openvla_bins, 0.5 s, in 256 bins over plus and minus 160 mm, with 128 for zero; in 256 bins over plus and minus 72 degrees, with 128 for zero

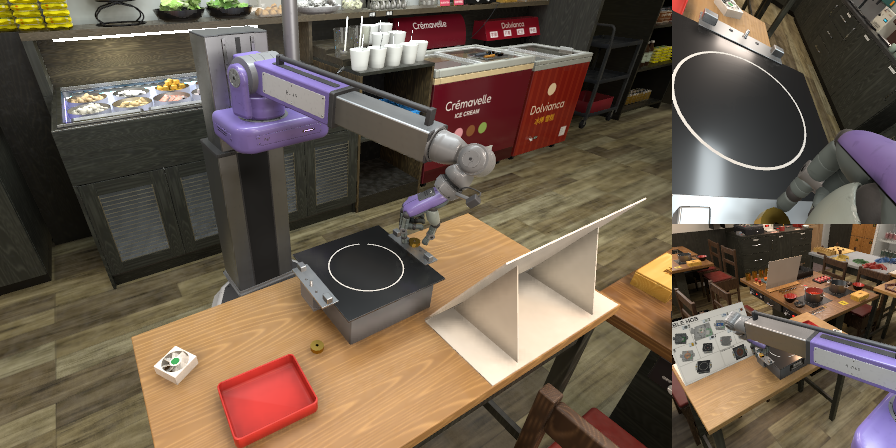R 189 37 967, 0 84 54, -100 -3 6, 16, tips 15 23 122, 15 72 123, 6 36 86, -9 31 78, -18 32 70. Base. Camera 668, 0 -84 -54

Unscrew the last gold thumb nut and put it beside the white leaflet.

128 128 128 128 125 127 19 128 129 127 128 124 128 128 128 128 128 128 128 128 128 128 128 128 128
